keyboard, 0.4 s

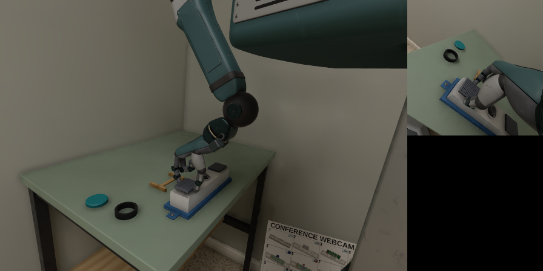R -21 263 485, 0 100 0, -86 0 51, 24, tips 15 20 124, 15 74 125, 7 45 63. Base. Camera 1133, 2 26 96, 100 -8 0

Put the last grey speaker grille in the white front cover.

> f6 x1 thumb -1 -15 2 index -1 14 2
